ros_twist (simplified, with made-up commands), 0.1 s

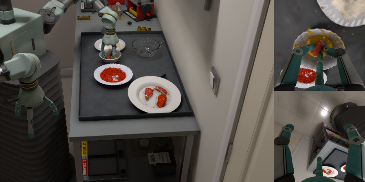R 417 -320 229, 0 0 -100, -50 86 0, 142, tips 0 -82 147, 71 41 147, -71 41 147. L 259 492 40, 0 0 -100, 4 100 0, 14, tips 0 12 147, 16 -9 148, -13 -6 147. Base. Camera 1189 -1067 1108, -35 73 -59, 89 46 3

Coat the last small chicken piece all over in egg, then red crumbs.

right_twist: {linear: {x: 0.000, y: 0.000, z: 0.000}, angular: {x: 0.00, y: 0.00, z: 0.00}}
right_gripper: {position: 0.142}
right_thumb: {thumb_x: 0.000, thumb_y: 0.000, thumb_z: 0.000}
right_index: {index_x: 0.000, index_y: 0.000, index_z: 0.000}
right_middle: {middle_x: 0.000, middle_y: 0.000, middle_z: 0.000}
left_twist: {linear: {x: -0.002, y: 0.001, z: -0.028}, angular: {x: 0.00, y: 0.00, z: 0.00}}
left_gripper: {position: 0.001}
left_thumb: {thumb_x: 0.000, thumb_y: 0.000, thumb_z: 0.000}
left_index: {index_x: 0.000, index_y: 0.000, index_z: 0.000}
left_middle: {middle_x: 0.000, middle_y: 0.000, middle_z: 0.000}
cmd_vel: {linear: {x: 0.000, y: 0.000}, angular: {z: 0.00}}
